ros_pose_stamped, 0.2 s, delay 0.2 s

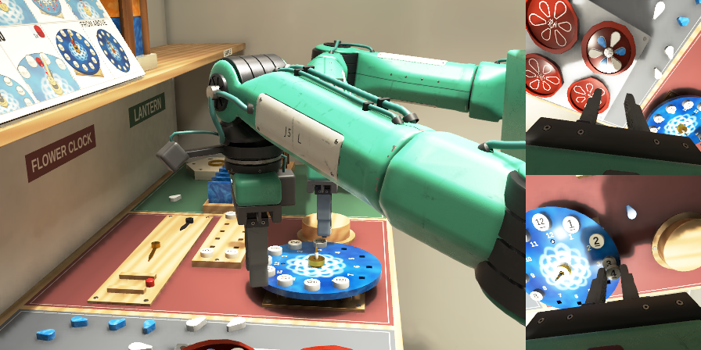R 453 24 72, 0 0 -100, 0 -100 0, 21. L 508 352 137, 0 0 -100, 28 -96 0, 36. Base. Camera 381 1021 435, 17 -95 -26, -99 -16 -3
right_pose: {position: {x: 0.4534, y: 0.0244, z: 0.0723}, orientation: {x: 1.000, y: 0.001, z: 0.000, w: 0.001}}
right_gripper: {position: 0.0211}
left_pose: {position: {x: 0.5083, y: 0.3516, z: 0.1368}, orientation: {x: -0.990, y: -0.139, z: 0.001, w: 0.001}}
left_gripper: {position: 0.0361}
base: {forward: 0.0000, left: 0.0000, turn_left: 0.000}

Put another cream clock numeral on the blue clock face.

right_pose: {position: {x: 0.4202, y: 0.0399, z: 0.0639}, orientation: {x: 1.000, y: 0.001, z: -0.002, w: 0.000}}
right_gripper: {position: 0.0000}
left_pose: {position: {x: 0.5084, y: 0.3515, z: 0.1367}, orientation: {x: -0.990, y: -0.139, z: 0.001, w: 0.001}}
base: {forward: 0.0001, left: 0.0000, turn_left: 0.000}
